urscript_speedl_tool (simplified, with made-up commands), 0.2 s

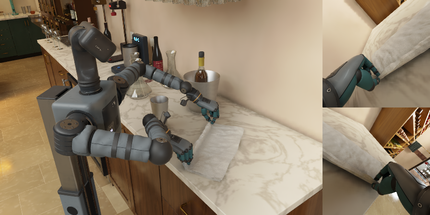R 63 692 879, 19 98 -5, 87 -20 -45, 0, tips 15 38 124, 17 52 125, 6 44 66, -10 42 58, -21 41 53. L 219 692 1185, 22 97 3, -89 19 42, 0, tips 10 -33 122, 18 -44 121, 7 -44 66, -10 -42 58, -22 -40 53. Camera 716, -3 45 89, 100 6 0

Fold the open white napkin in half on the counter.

right: speedl(in_tool([0.001, 0.006, -0.008, 0.00, 0.00, 0.00]), a=5)
right: rq_move(157)
right: set_thumb([-0.001, -0.096, 0.000])
right: set_index([-0.002, 0.105, -0.002])
right: set_middle([0.000, -0.009, 0.021])
right: set_ring([0.000, -0.001, 0.014])
right: set_little([-0.002, -0.001, 0.017])
left: speedl(in_tool([0.002, -0.002, -0.005, 0.00, 0.00, 0.00]), a=5)
left: rq_move(155)
left: set_thumb([0.000, 0.079, 0.003])
left: set_index([-0.008, -0.109, -0.007])
left: set_middle([0.000, -0.003, 0.012])
left: set_ring([0.000, 0.012, 0.022])
left: set_little([0.000, 0.000, 0.000])
